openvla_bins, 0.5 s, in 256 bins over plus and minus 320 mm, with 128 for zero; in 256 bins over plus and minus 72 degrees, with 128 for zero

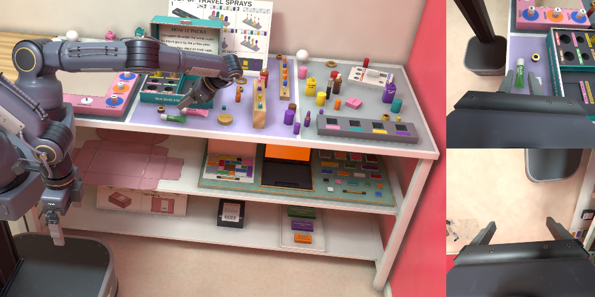R -355 166 1112, -5 79 61, 8 -60 80, 110. L -140 -155 1662, -73 46 50, 17 -59 79, 32. Base. Camera 1749, 5 -79 -61

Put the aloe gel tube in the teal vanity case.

128 128 128 128 128 128 255 120 137 136 128 128 128 74 128 128 128
